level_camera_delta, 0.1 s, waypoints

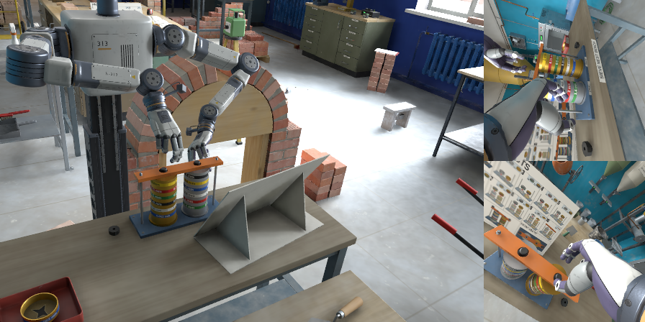R -163 604 1089, 0 100 1, 61 1 -79, 44, tips 15 19 124, 23 78 126, 6 78 125, -10 40 65, -21 39 59. L -67 754 1264, 39 76 -52, 59 23 78, 45, tips 15 -17 125, 23 -77 126, 6 -77 125, -10 -40 66, -21 -39 60. Base. Camera 856, 5 49 87, 100 -10 0

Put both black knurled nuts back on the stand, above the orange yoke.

R466495480500489499489t501503499i500496500m500497499r500500500l500499500 L518501506513486516501t500500500i500500500m500500500r500500500l500500500 B500500500
